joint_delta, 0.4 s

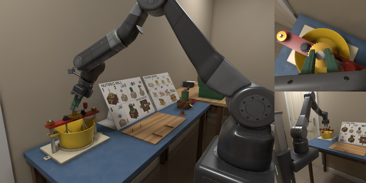R joints -17 49 68 12 34 158, 734 164 198, 42 25 -87, 50 -86 -1, 20. Torso joints 496. Base. Camera 33 582 434, 60 -77 -21, -79 -61 0

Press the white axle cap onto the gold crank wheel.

R501510500504492495480 B500500500
